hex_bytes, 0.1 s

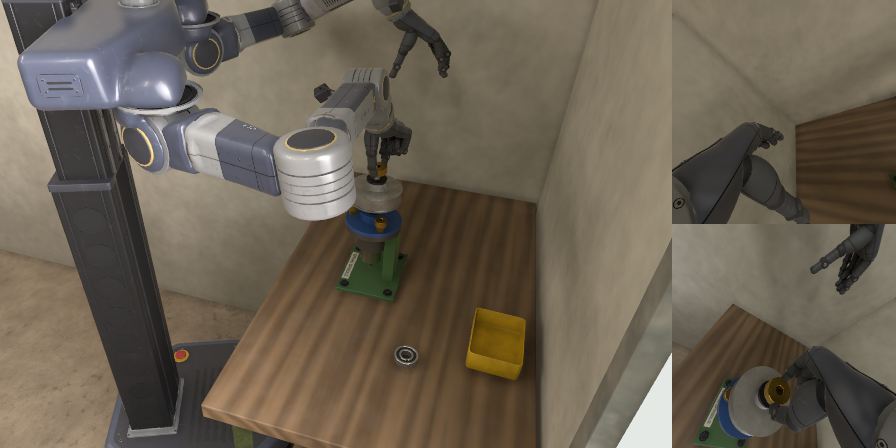R 101 532 952, 1 100 0, 49 -1 87, 19, tips 15 23 124, 15 69 125, 7 44 64, -9 41 57, -21 40 52. L 197 413 1177, 0 100 0, -99 0 -12, 96, tips 15 12 123, 21 -106 124, 4 -106 125, -13 -107 122, -28 -104 102. Base. Camera 821, 1 58 81, 100 -2 0

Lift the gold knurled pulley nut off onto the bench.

80A7FD7E7800800800F44800800800800800800800800800800800800800800800800800800800800800000800800800800800800800800800800800800800800800800800800
